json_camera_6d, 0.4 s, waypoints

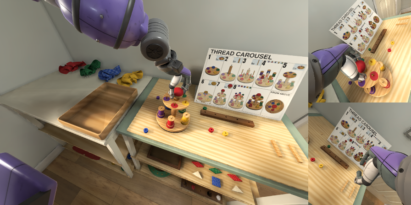R 466 13 285, 0 73 68, 17 -67 72, 12, tips 17 28 106, 18 66 108, 6 43 74, -10 40 66. L 96 -40 417, 0 73 68, -81 41 -43, 47, tips 16 -16 125, 24 -78 126, 6 -78 126, -10 -40 66. Base. Head 20 43. Camera 436, 0 -73 -68
{"right": {"position": [0.466, 0.013, 0.285], "rotation": [-0.985, -0.116, 0.124, 0.170, -0.672, 0.721], "gripper": 0.012, "thumb": [0.017, 0.028, 0.106], "index": [0.018, 0.066, 0.108], "middle": [0.006, 0.043, 0.074], "ring": [-0.010, 0.040, 0.066]}, "left": {"position": [0.096, -0.040, 0.417], "rotation": [0.592, 0.548, -0.591, -0.806, 0.405, -0.432], "gripper": 0.047, "thumb": [0.016, -0.016, 0.125], "index": [0.024, -0.078, 0.126], "middle": [0.006, -0.078, 0.126], "ring": [-0.010, -0.040, 0.066]}, "base": [0.000, 0.000, 0.000], "head": [0.341, 0.754]}

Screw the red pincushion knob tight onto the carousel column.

{"right": {"position": [0.466, 0.013, 0.285], "rotation": [-0.985, -0.116, 0.125, 0.170, -0.672, 0.721], "gripper": 0.012, "thumb": [0.017, 0.027, 0.106], "index": [0.017, 0.066, 0.108], "middle": [0.006, 0.043, 0.074], "ring": [-0.010, 0.040, 0.066]}, "left": {"position": [0.097, -0.041, 0.418], "rotation": [0.969, 0.168, -0.184, -0.249, 0.661, -0.708], "gripper": 0.048, "thumb": [0.015, -0.016, 0.124], "index": [0.024, -0.078, 0.126], "middle": [0.006, -0.077, 0.126], "ring": [-0.010, -0.040, 0.065]}, "base": [0.000, 0.000, 0.000], "head": [0.341, 0.754]}
